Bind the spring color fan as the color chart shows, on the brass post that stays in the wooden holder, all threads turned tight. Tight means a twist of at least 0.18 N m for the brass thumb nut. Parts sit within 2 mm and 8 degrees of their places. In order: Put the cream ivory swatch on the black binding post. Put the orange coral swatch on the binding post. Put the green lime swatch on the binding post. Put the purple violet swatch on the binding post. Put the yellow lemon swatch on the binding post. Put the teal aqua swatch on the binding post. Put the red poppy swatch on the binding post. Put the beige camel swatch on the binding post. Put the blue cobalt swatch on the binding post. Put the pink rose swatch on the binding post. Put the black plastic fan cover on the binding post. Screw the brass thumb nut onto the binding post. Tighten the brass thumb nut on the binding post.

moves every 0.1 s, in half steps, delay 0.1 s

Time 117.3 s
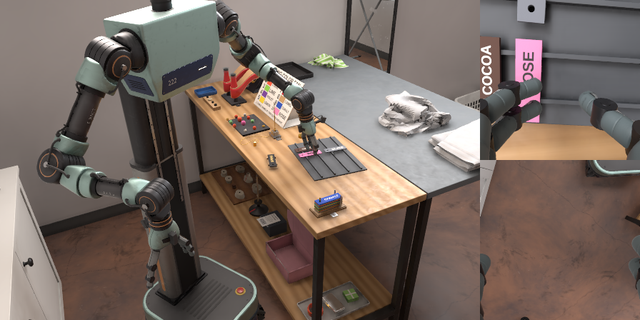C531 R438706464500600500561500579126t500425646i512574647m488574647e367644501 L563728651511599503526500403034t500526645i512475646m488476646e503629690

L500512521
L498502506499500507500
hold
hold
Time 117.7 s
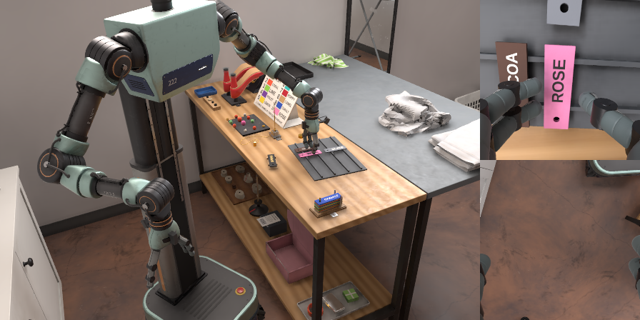C531 R438706464500600500561500579126t500425646i512574647m488574647e367644501 L563731655500600500525500403034t500526645i512475646m488476646e504630688

hold
hold
L497498500
L496498499
hold
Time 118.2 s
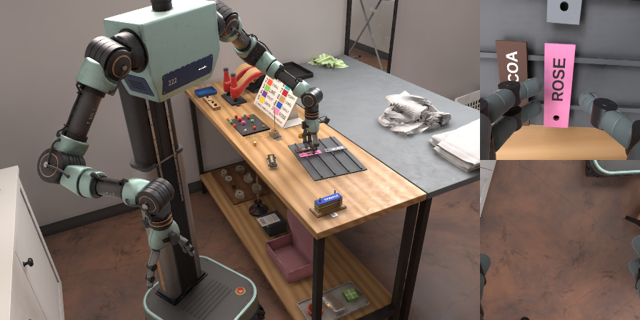C531 R438706464500600500561500579126t500425646i512574647m488574647e367644501 L563730655500600500525500403034t500526645i512475646m488476646e504630689

hold
hold
L496512502
L497526503
L497530503
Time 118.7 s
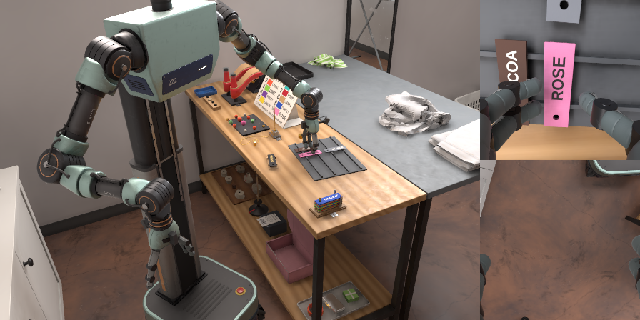C531 R438706464500600500561500579126t500425646i512574647m488574647e368644501 L562731655500600500525500403034t500526645i512475646m488476646e504631688

L499522502t500496500i500504500m500503500
L497514500t500495500i500505500m500504500
L500506500t500495500m500504500
Li500501500m500501500
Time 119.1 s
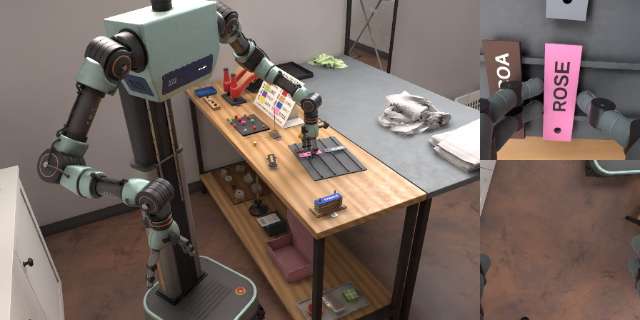C531 R438706464500600500561500579126t500425646i512574647m488574647e367644501 L562736655499600500525500403029t500524645i512478646m488478646e502635685

L497494500t500492497i500506498m500505498
L500474494t500486495i500510497m500510497
L500454484500498497500t500485494i500512496m500511496
L499448452501496487500t500485495i500513496m500512497
